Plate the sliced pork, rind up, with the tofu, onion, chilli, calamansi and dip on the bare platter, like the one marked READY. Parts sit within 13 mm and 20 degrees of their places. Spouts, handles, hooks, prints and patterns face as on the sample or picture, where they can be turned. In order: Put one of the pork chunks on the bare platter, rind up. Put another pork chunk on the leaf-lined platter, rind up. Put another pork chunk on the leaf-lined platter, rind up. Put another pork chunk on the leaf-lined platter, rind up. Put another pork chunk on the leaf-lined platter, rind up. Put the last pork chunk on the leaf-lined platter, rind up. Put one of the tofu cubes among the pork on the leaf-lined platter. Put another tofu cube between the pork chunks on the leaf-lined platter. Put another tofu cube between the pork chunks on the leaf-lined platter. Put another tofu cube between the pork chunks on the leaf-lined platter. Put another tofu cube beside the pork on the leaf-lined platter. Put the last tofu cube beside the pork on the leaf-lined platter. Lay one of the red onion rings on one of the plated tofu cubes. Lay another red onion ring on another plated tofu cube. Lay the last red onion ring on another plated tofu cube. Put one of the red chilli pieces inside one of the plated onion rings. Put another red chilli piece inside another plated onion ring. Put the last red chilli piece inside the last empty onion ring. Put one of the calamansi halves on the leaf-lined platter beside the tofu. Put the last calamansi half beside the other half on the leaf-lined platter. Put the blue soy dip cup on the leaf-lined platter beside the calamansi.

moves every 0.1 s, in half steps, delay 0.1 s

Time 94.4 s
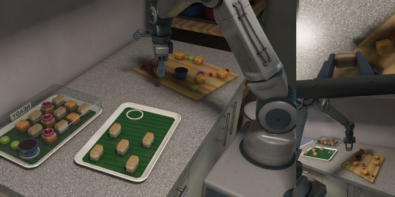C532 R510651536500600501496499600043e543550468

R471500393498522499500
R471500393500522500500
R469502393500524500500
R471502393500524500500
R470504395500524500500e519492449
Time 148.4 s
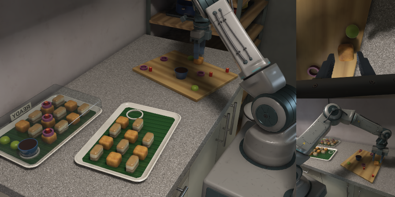C532 R555658589500600500554500584044e546571507

R500528500
R500518500
hold
hold
R500500500500500500497
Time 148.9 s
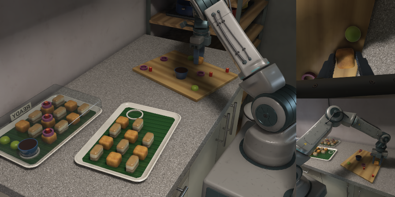C532 R555664590500600500554500584043e546573508

R500500500500500500496
hold
R498498499500498500497
hold
R500500500500500500497
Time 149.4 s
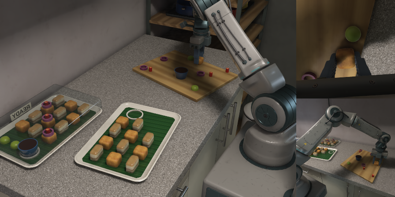C532 R555664590500600500554500584036e546573508

hold
hold
hold
R499480497500500500497
R495460490500502500496
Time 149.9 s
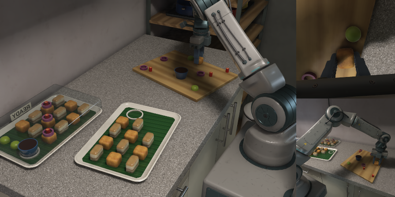C532 R555664589500600500554500584034e546573508

R483448460502506501508e489462453
R471452428500512500508
R461462404500522500500
R458476395500532500500
R457488392500538500500e481456406
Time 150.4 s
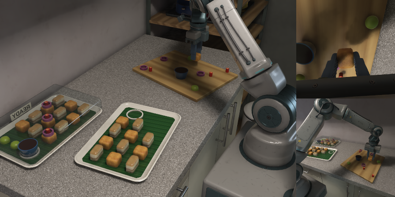C532 R549653574500600501563500577032e543562495

R457492392498540499500e483464406
R457496392498540499500e489468409
R458498393500538500500e497468409
R457500390500538500500e502472409
R457500390500538500500e505476410
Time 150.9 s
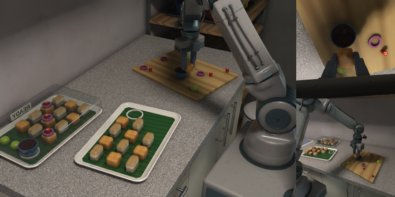C532 R538651546500600501586500551032e540552470

R457500392500540500500
R457500392500540500500
R457500392500540500500
R457500392499538502500e515492414
R457500392499538502500
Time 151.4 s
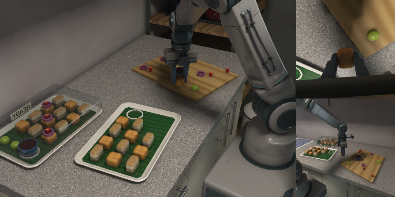C532 R526652518500600501598500518032e543547447

R455500392498540499500
R455500392498540499500
R455502392500538500500e510518404
R457504390500538500500e511526402
R457504392500538500500e510530404
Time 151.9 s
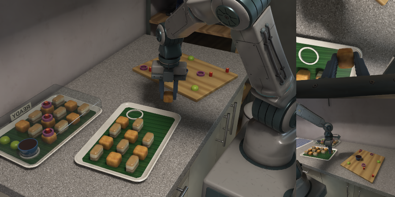C532 R515652490500600501599500483032e546548423

R458506395499534502500e514532411
R461510403499528502500
R470514421499516502500
R477514447500508500500
R488510474
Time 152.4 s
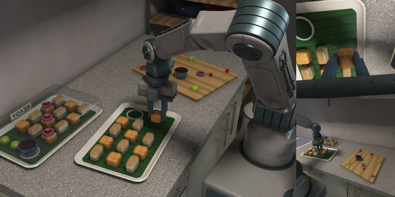C532 R505654466500600501592500461032e550556402

hold
hold
hold
hold
R500512506
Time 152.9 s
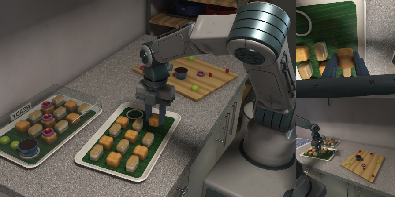C532 R504655464500600500592500460032e550557400

R498526510
R499542508
R500548504
R502540501
R500526500
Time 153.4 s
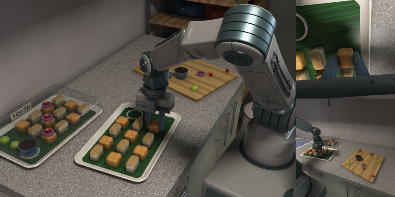C532 R504664466500600500592500460032e545559402

R500514500
R500506500500500500514
R500502500
hold
hold
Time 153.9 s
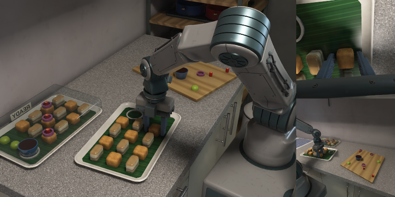C532 R504667465500600500592500460046e543560402

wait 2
R500480500e510496495
R502458505e520488497
R517446530497496501500e522476515
R533448561498492499500e515468540
R545462587500486500500e505466562
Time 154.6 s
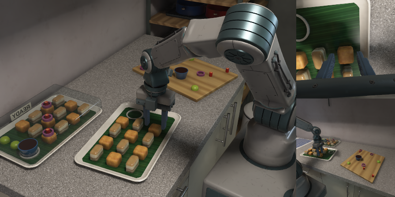C532 R505660468500600500592500461046e546558403

R549476597500478500500e496466575
R553488600500474500500
R553494605501472498500
R553498605501472498500
R552498602500474500500
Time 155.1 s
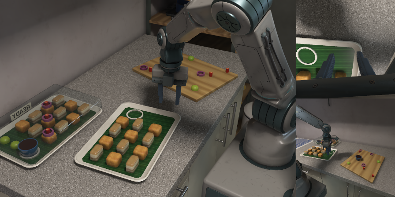C532 R518654492500600500598500479046e546549422

R552498602500474500500e490492586
R552498602500474500500e486500584
R552500602501474498500e486504584
R552500602500474500500e488506585
R554500603500472500500e488512585
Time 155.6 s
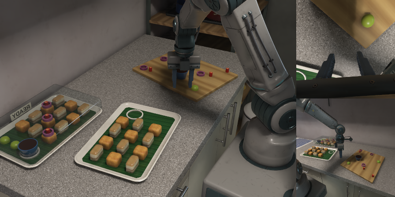C532 R531653518500600499600500503046e543547446

R552500602500472500500e489516588
R552502602502474501500e492520586
R552502602502474501500
R552502602501476498500
R549502597501480498500
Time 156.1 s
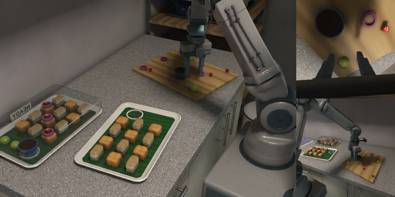C532 R545654545500600500596500527046e541552469

R540506577500488500500
R528506551502494501500
R514504526502498501500
hold
hold
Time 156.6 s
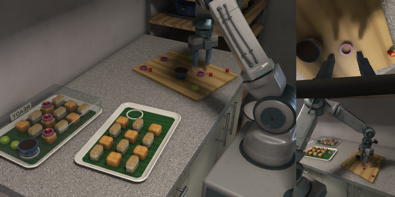C532 R554655562500600500593500537046e542557484

hold
hold
R500514500
R500528500
R502542501e484518515
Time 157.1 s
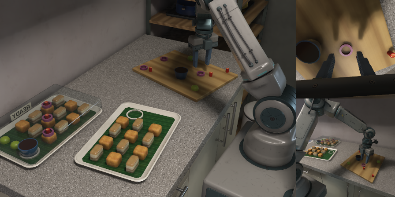C532 R554656562500600500593500536046e542557484

R502544501500500500497
R501536498
R501522498500500500497
R500508500
hold
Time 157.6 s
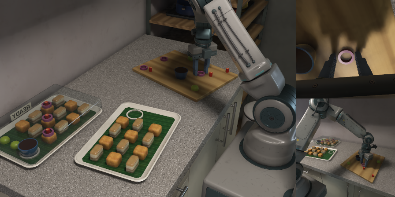C532 R554665562500600500593500537040e539561488

hold
R500500500500500500497
hold
R500500500500500500497
hold
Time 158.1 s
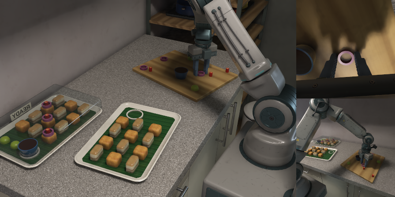C532 R554665562500600500593500536037e539561488

R500500500500500500497
hold
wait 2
R501480498
R498460495
R487440476
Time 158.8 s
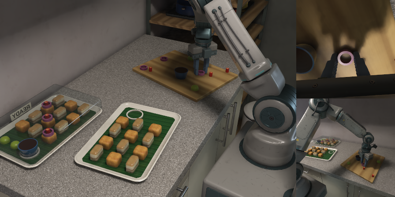C532 R554663562500600500593500536033e539561488

R476438451
R464456425
R457482409e508466415
R451498401e508470415
R450502398e515472418
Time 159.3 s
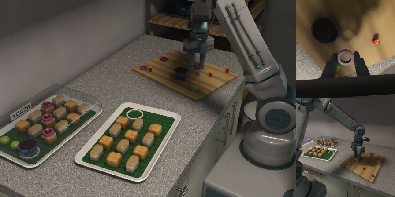C532 R546653546500600500593500537033e543551471

R452500399e524472424
R451500401e527476427
R451500401e530478430
R451502401e533482433
R451500401e535484438
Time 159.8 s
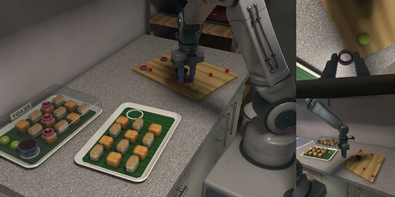C532 R533653520500600500593500536033e549544451

R449500400e534486442
R449500400e531490445
R451500401e528494446
R451500401e526496448
R451500401e521500448
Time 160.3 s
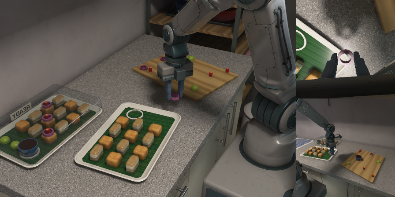C532 R520653494501600500593499536033e557541436

R451500401e517504449
R449500400499500502500e513506447
R450500398
R452502399
R451502401
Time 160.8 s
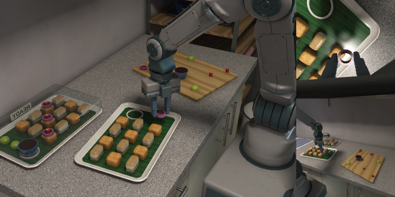C532 R507653468500600500593500536033e561543422

R451502403
R452504404
R455506409e494524447
R463510427
R474510450
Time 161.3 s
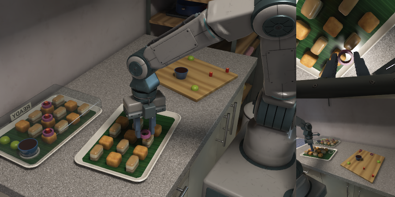C532 R495654444500600500593500536033e560547409

R487506476
hold
hold
hold
hold
R500514500
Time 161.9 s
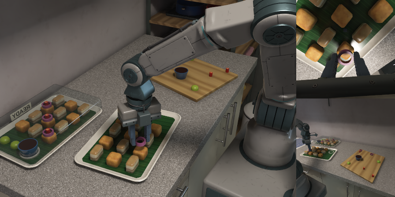C532 R493655439500600499593500536033e559550405

R500526500
R500528500
R503520499
R502512501502500501500
R500506500502500501511
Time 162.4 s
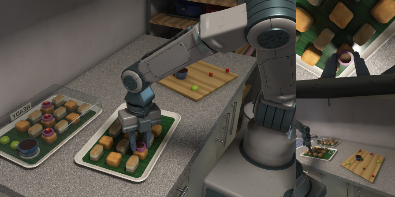C532 R493660439500600500593500536033e557551404

hold
R500502500
hold
R500500500
hold
hold
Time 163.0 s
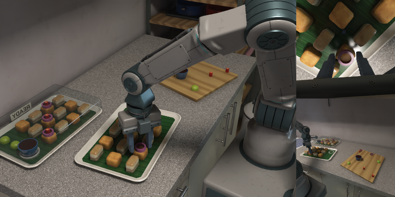C532 R493661439500600500593500536044e556552404

R500484511
R501470526498500499503
R502468558
R502476592500500500500e480490537
R502486611e465496543
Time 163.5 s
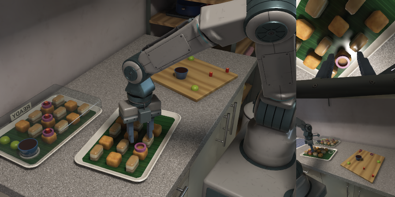C532 R493656447500600499593500536047e557549408

R500494615e456500545
R499498617e452504550
R499498617e448508553
R502500616e448512555
R500500615e447516557
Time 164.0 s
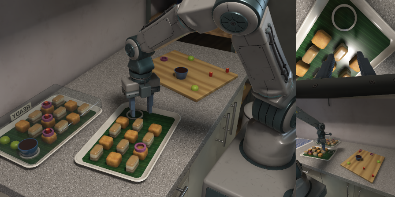C532 R493654477500600500593500537047e546550420

R499500617
R499500617
R501498618
R500500615501500498500
R500500615e452534572
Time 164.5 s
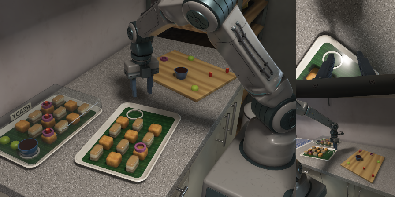C532 R493654507500600500593500537047e533554437

R500500615e456536573
R499500617e462538580
R499500617e469540584
R499502617e474542587
R500502615e479546590
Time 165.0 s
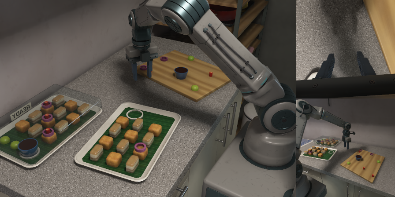C532 R493655537501600500593500537047e522564457

R500502615e485550593
R500504615e493554595
R500508615e498558597
R500512609
R500516585
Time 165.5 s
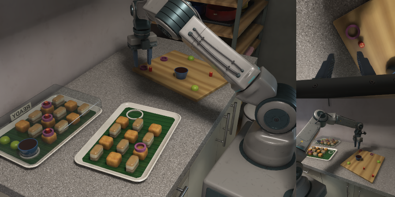C532 R493656567500600500593500537047e519578482

R501516556
R499510525
R499504508
hold
hold
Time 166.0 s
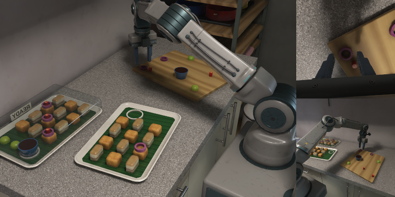C532 R494659577500600500593500537047e521586494

R501516496
R503532492500500500497
R503536492
R501526498
R502514501500500500497
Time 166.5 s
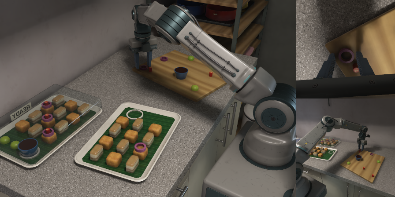C532 R494664576500600500593500537044e520587494

hold
R500498500500500500497
R500498500
R500500500500500500497
hold
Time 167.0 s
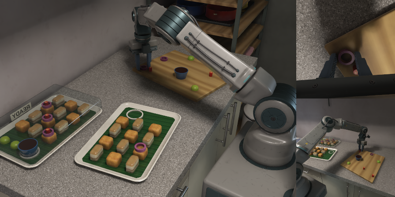C532 R494665576500600500593500537035e519587494

R500500500500500500497
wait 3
R500500500500500500497
hold
hold
R501480498
R500462489
R496450458e498460454
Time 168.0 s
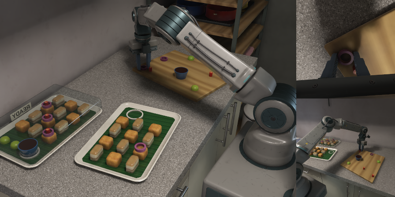C532 R494665576500600500593500537033e520587494

R494456423e492448424
R491466398
R493480391
R494488389
R494494389500500500500
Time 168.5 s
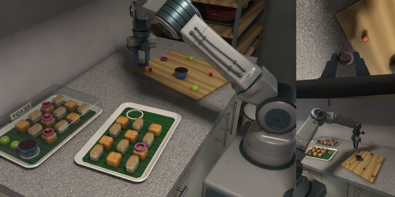C532 R492655557500600500593500537033e519574476

R492496388e512458409
R494498389e515464412
R492500388e520466416
R492500388e527468420
R492500388e531470422
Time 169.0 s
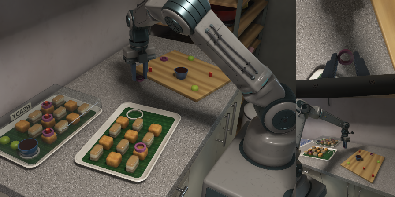C532 R490654528500600500593500537033e523562453

R492500388e534472425
R494498389e537474428
R494500389e540478432
R492500388e541482434
R492500388e542484437
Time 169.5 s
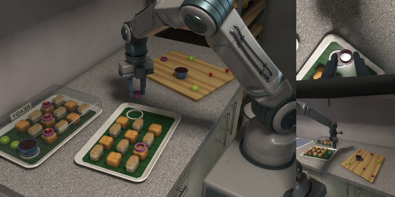C532 R489654499500600500593500536033e532555433

R494502389e541486441
R494502389e540490442
R491502392
R493504397
R494506417
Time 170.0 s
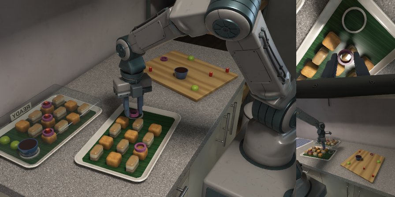C532 R486654470500600500593500536033e543552418

R495506443
R498504471
R499502491
hold
hold
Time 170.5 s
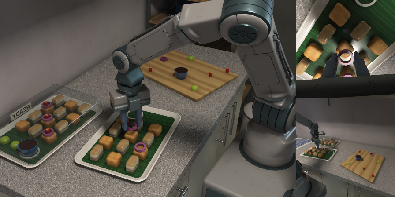C532 R486655457500600500593500536033e547552412

R497512501
R497524503
R497528503
R499522502
R500512500
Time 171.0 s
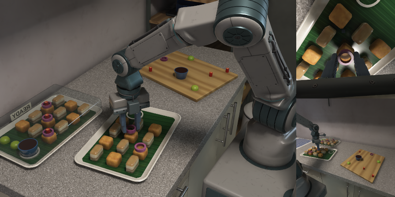C532 R485659458501600500593500536033e544554412

R500506500499500502511
hold
hold
hold
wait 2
R502486505e507500494
